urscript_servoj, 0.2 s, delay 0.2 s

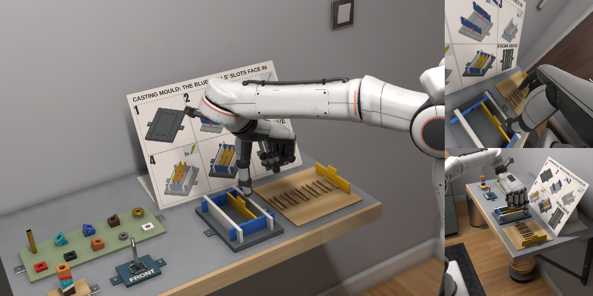R joints -35 8 89 -76 114 67, 541 148 100, 1 -3 -100, 37 -93 3, 62, tips 22 9 176, 21 123 178, 8 62 105, -14 57 94, -31 55 85. Torso joints 311. Camera -462 752 803, 79 -40 -47, -48 -87 -8
servoj([-0.6143, 0.1413, 1.5610, -1.3197, 1.9833, 1.1738])
rq_move(139)
set_thumb([0.022, 0.009, 0.176])
set_index([0.021, 0.123, 0.178])
set_middle([0.008, 0.062, 0.105])
set_ring([-0.014, 0.057, 0.094])
set_little([-0.031, 0.055, 0.085])
set_torso([0.311])

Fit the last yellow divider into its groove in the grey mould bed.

servoj([-0.5109, -0.0571, 1.7807, -1.1791, 1.6175, 1.0505])
rq_move(187)
set_thumb([0.022, 0.027, 0.176])
set_index([0.021, 0.104, 0.178])
set_middle([0.008, 0.062, 0.106])
set_ring([-0.015, 0.057, 0.094])
set_little([-0.029, 0.055, 0.084])
